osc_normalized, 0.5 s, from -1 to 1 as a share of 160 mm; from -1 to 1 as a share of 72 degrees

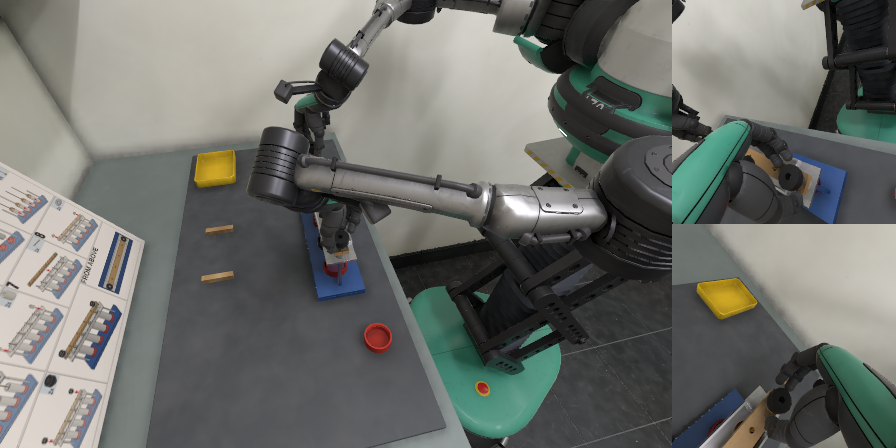R 537 -227 160, 0 0 -100, 33 -95 0, 37, tips 15 21 124, 23 73 125, 6 73 125, -10 41 66, -21 39 59. L 538 50 161, 0 -1 -100, 66 75 -1, 37, tips 15 -21 124, 23 -72 125, 6 -72 125, -10 -40 66, -22 -39 59. Base. Camera 619 401 551, -15 -69 -71, -98 21 0

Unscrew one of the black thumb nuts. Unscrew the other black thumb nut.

[-0.005, -0.003, 0.006, 0.000, 0.000, 0.004, 0.48, -0.001, 0.051, 0.000, 0.000, -0.053, 0.000, 0.000, -0.047, 0.000, 0.000, 0.000, 0.000, 0.000, 0.000, 0.000, -0.001, 0.002, -0.001, 0.000, 0.000, 0.003, 0.49, -0.001, -0.053, 0.000, 0.000, 0.044, 0.000, 0.000, 0.044, 0.000, 0.000, 0.000, 0.000, 0.000, 0.000, 0.000, 0.000, 0.000, 0.000]
